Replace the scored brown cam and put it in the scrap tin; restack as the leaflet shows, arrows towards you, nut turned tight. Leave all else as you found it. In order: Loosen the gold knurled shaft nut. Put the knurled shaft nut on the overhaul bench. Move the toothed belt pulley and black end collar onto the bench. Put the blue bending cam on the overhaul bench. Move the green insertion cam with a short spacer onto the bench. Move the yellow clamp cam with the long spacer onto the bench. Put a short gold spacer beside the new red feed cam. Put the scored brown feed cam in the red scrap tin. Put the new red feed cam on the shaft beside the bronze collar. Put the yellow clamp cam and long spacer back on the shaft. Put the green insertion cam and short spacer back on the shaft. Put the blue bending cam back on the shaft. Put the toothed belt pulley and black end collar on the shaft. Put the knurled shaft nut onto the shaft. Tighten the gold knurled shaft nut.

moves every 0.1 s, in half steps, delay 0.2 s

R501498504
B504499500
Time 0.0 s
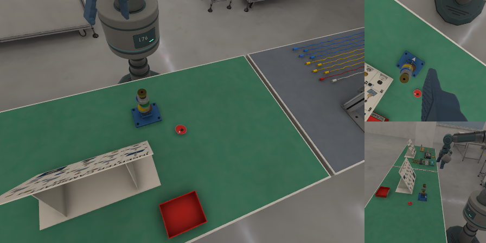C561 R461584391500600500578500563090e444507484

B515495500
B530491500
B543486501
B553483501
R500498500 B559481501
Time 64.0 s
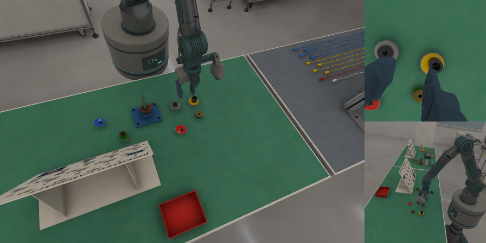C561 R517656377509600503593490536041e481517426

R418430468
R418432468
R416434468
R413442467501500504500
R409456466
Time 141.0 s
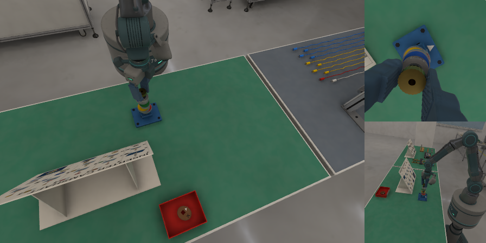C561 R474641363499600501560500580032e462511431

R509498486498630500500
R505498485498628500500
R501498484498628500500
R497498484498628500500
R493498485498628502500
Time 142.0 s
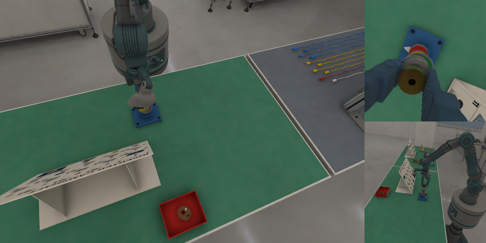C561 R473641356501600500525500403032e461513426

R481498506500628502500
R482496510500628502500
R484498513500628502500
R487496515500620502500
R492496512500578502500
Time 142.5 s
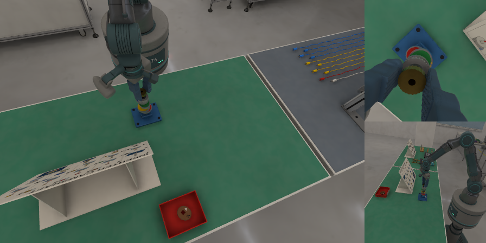C561 R469641357501600500423501436032e460513427

R495496507500532502500
hold
hold
R496496503500500502513
hold
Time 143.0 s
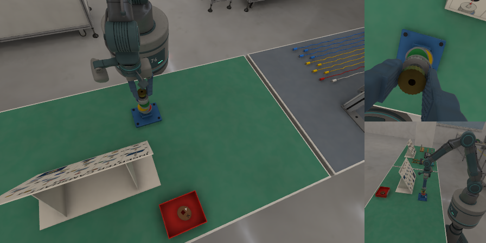C561 R468641358501600500406501466032e459512428

hold
hold
R502498502500490500500
R503498493500450500500
R505498485500404500500
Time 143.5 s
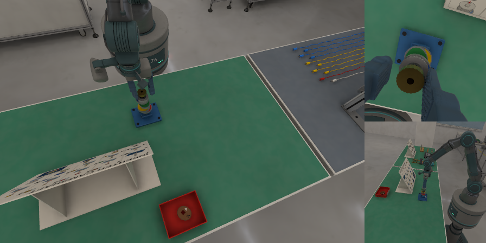C561 R468641358500600500406500465045e459512428

R511498483500376500500
R518498488500372500500
R522498496500372498500
R523498501500372498500
R524496505500370498500
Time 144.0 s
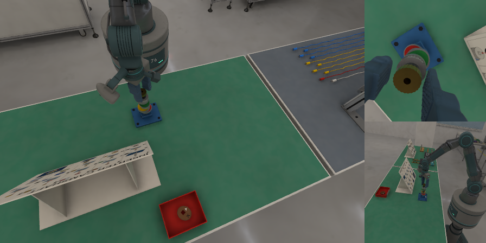C561 R471641355500600500477500403045e461514425

R522496508500372498500
R519496514500372498500
R516498519500372498500
R513498522500372498500
R509498523500372498500
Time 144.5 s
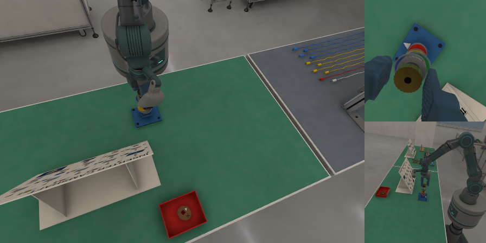C561 R476641357500600500578500437045e463513426

R505496524500372498500
R499496527500372500500
R493498526500372500500
R489498525502372500500
R484498520502372500500
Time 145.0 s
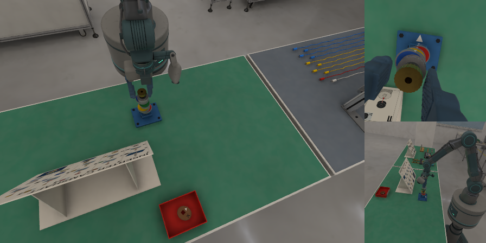C561 R477641362500600499590500543045e463511430

R481498516502372500500
R480498510500372500500
R478496504500372500500
R479496498500372500500
R482498493500380500460
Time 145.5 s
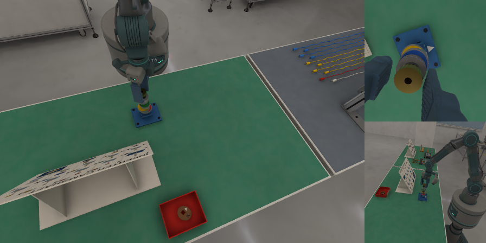C561 R472641365500600500501500600045e461510432

R488498492500420500460
R495498497500466500460
R500498502500494502465
hold
R501498504500502500500
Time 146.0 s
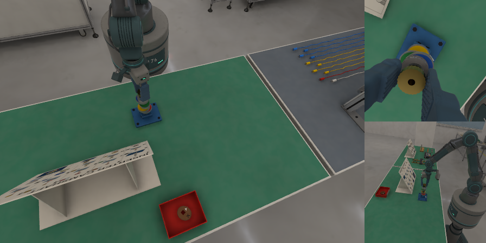C561 R470641363500600500445500584033e460511431

R501498506500510500500
R507498507500550500500
R514498509500596500500
R518498507500624500500
R519498504500628500500
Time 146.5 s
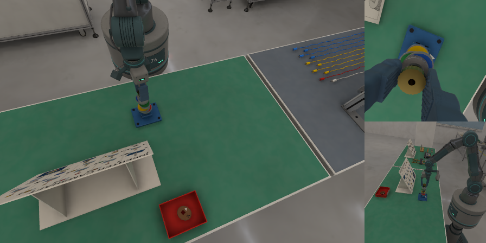C561 R471641364500600500476500597033e460510432

R520498498500628500500
R519498494500628500500
R516498490500628498500
R514498487498628498500
R509498486498628500500
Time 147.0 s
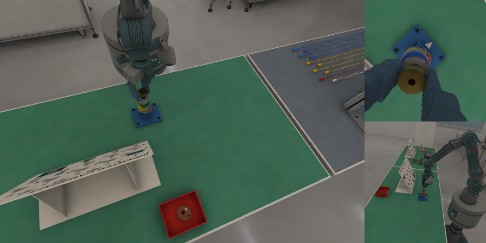C561 R475641363499600501577500564033e462511430

R507498482498628500500
R501498484498628500500
R496498482496628501500
R492498483496628503500
R489498486496628503500
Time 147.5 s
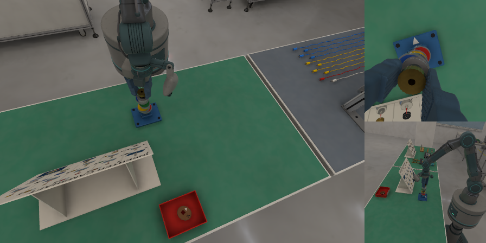C561 R476641358500600501591500459033e463513427

R485498489498628502500
R482498493498628502500
R481498498498628502500
R482498502498628502500
R481498506498630502500
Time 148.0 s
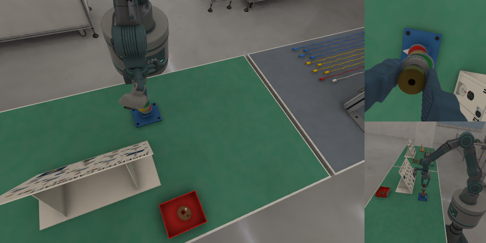C561 R472641356501600500503500400033e461513426

R482498510501628504500
R484498513501628504500
R487498515500620502500
R492498512500580502500
R497498507500532502500
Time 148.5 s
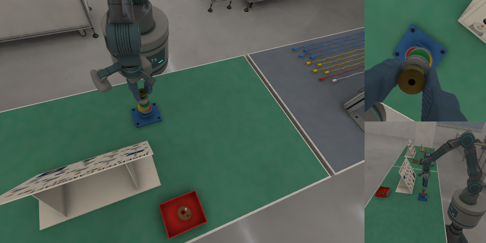C561 R469641358501600500412501453033e459512427

hold
R498498502
hold
R498498502500500502512
hold
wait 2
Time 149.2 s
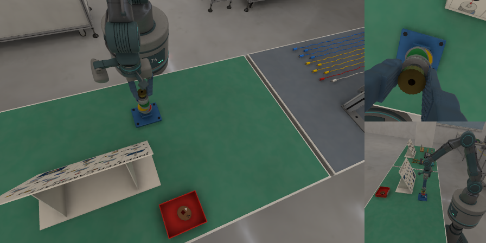C561 R468641358500600500406500466037e459512427

R502496498498472500500
R502496489500426498500
R507498484500388498500
R513498485500374500500
R521498492498370500500
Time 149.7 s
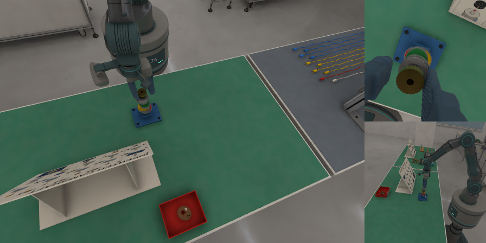C561 R468641357500600500421501438045e460513426

R522496498500370498500
R523498503500372498500
R522498506500372498500
R521498512500372498500
R520496516500372498500
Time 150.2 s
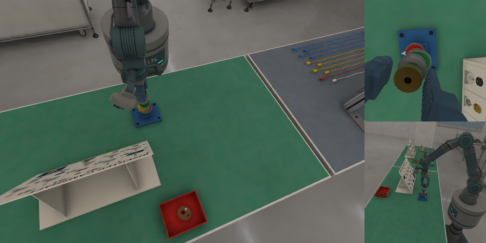C561 R473641355500600500522500402045e462514425

R517496521500372498500
R511498524500372500500
R505498525500372500500
R501496526500372498500
R495496526502372498500
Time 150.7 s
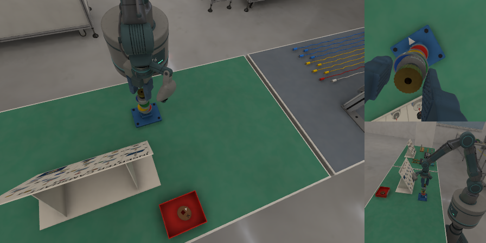C561 R477641359500600500597500477045e463512428

R491498524502372500500
R488498521502372500500
R483496518500372500500
R478496513500372500500
R477498509500372500500
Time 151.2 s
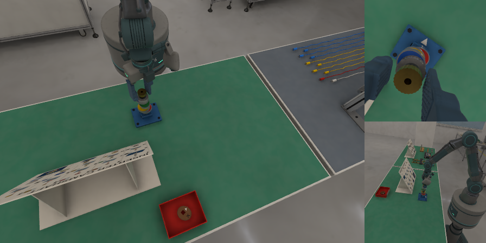C561 R476641364500600500563500578045e462511432

R478498502502372500500
R480498494502372500500
R486498491500398500460
R493498495500446500460
R498498502498484500460
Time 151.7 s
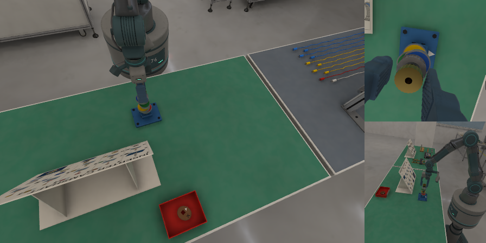C561 R470641364500600500458500591045e460511431

R501498504498498500460
R501498504500500500490
R501498506500502502490
R504498507500528502490
R510498510500576500500
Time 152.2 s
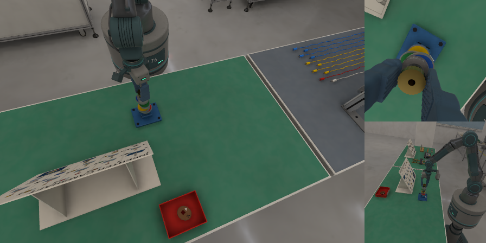C561 R470641363501600500445500584033e460511431

R516498509500614500500
R520498506500628500500
R521498502500628500500
R520498498500628498500
R517498492500628498500
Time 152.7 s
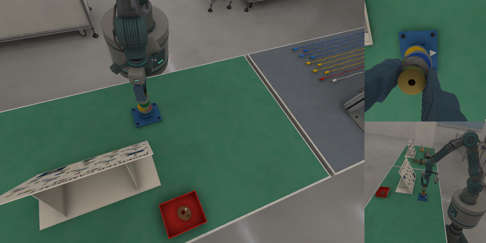C561 R473641364499600500520500598032e462511431

R514498489498630498500
R511498485498628500500
R507498484498628500500
R503498483498628500500
R498498482498628500500
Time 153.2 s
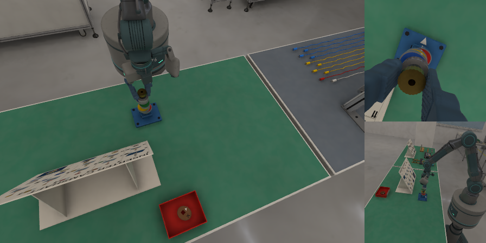C561 R476641361500600501597500525032e463512428

R494498483496628501500
R490498484496628503500
R487498486498628502500
R484498491498628502500
R480498494498628502500
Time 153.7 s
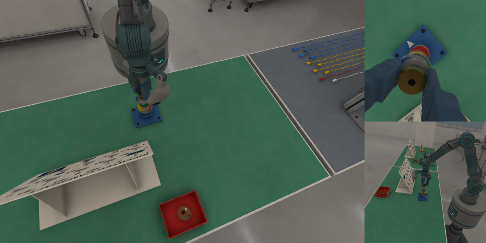C561 R475641357501600500564500423032e462513426

R479498498498628502500
R480498504500628502500
R481498508500628502500
R482498512501628504500
R485498515501628504500
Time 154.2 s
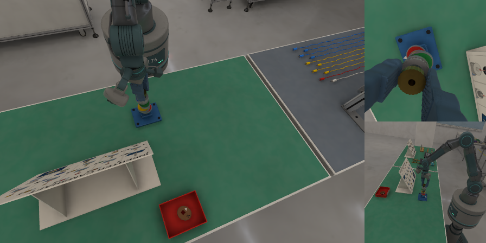C561 R471642356501600500458500409032e460513426

R489498515500600502500
R494498509500554502500
hold
hold
hold
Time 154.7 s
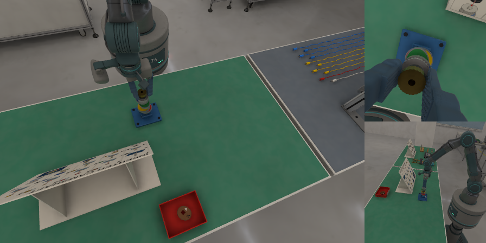C561 R468642358501600500406501467032e459512427

R496498503500498502513
hold
hold
hold
R502496500498474500500
R504496491498428500500
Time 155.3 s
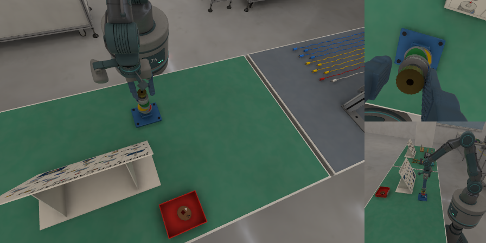C561 R468642358500600500406500466046e459512427

R509496484500390500500
R513498485500374500500
R518498490500372498500
R522498498500374498500
R523498503500374498500
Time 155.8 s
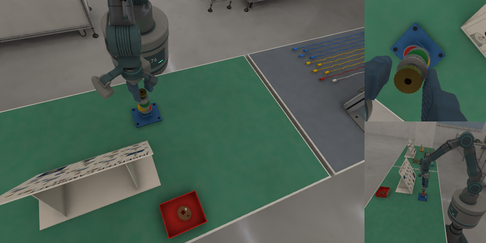C561 R470642355500600500455500411046e460514425

R524498507500374500500
R521496512500374498500
R519496514500374498500
R514496520500374498500
R511498522500374500500
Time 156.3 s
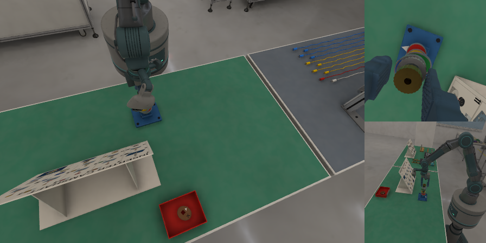C561 R475641356500600500560500420046e463513426

R507498525500374498500
R503498524502374498500
R497498525502374500500
R493498524500374500500
R488498523500374500500
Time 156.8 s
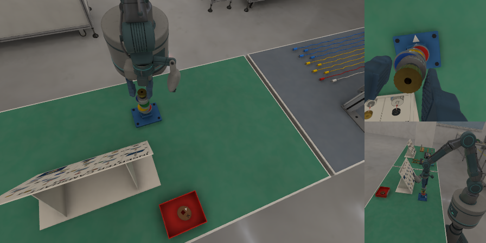C561 R477642361500600500599500517046e463512429

R484496520502374500500
R480496514502374500500
R478498511502374500500
R478498502500374500500
R481498496500374500500
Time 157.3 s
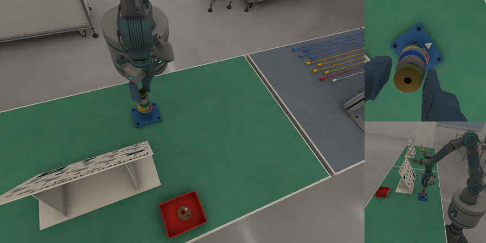C561 R474641365500600500529500596046e461510432

R486498493500400500460
R493498497500448500460
R498498500500486500460
R501496504500500500460
R499496504500500500467
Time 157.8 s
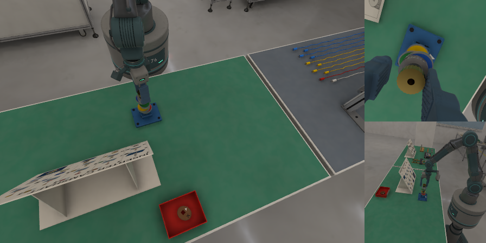C561 R470642364500600500453500588036e460511431

hold
R503496505500528502500
R510496508500574502500
R516498507500612502500
R519498504500624500500
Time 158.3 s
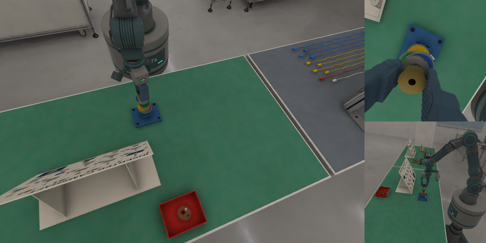C561 R471642364500600500464500593032e460511431

R518498500500626500500
R518496496500626498500
R517496492500626498500
R514496489498626498500
R510496488498626500500
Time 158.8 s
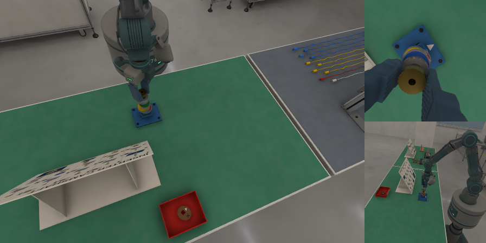C561 R475642363499600500565500576032e462511430

R507496486498626500500
R503496485498626500500
R499496484498626500500
R495498485498626500500
R491498486498628500500
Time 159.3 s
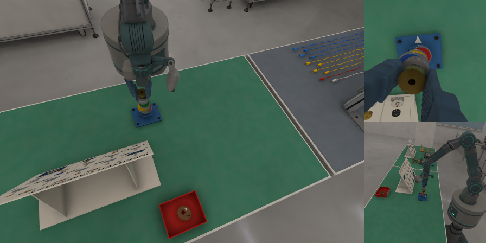C561 R476642359500600501597500476032e463513427

R487498488498628502500
R486496491498626502500
R483496495498626502500
R482496500498626502500
R482496504499626504500
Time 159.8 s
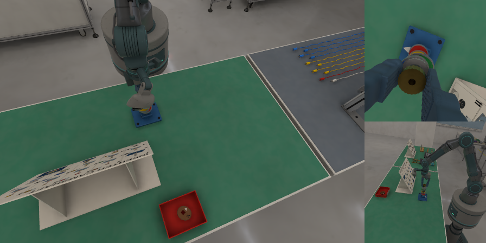C561 R473642356501600500522500403032e461514425

R483496508501626504500
R484496511500626502500
R487496515500628502500
R491496514500602502500
R494498511500556502500
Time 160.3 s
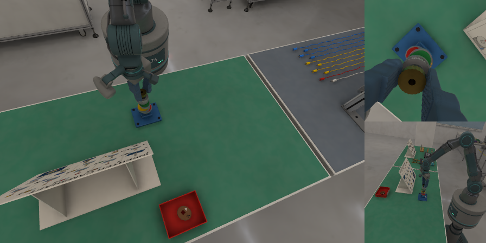C561 R469642357501600500424500436032e460513427

hold
R500498502500504500500
hold
hold
R498498502500500500522
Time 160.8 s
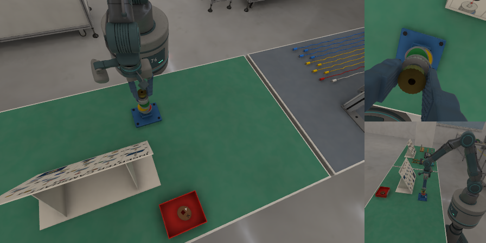C561 R468642359500600500406500466033e459512427

hold
hold
R500496502
R500494502
R498486500
R494472501
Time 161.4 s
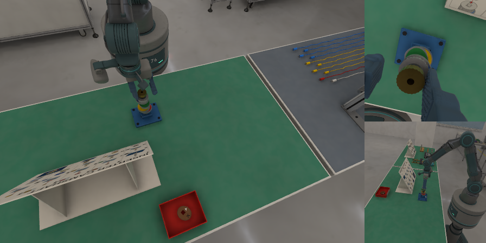C561 R468642358500600500406500466055e459512427

R494446501
R497422505
R499406513
R499404523
R496412538
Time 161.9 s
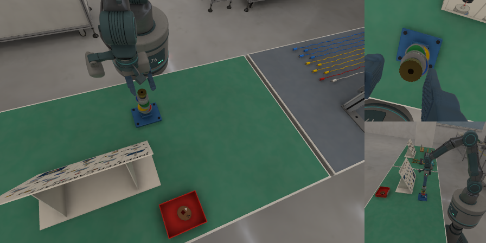C561 R467630358500600500406500466055e458508436

R493424546
R492444542
R494464530
R499482513
hold
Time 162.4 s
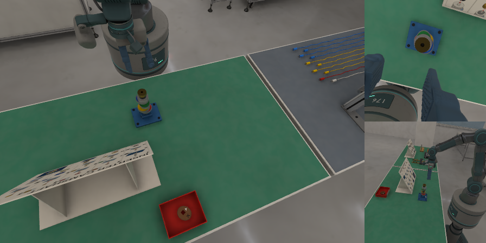C561 R466611367500600500406500466055e456504452

R500498502
hold
hold
hold
hold
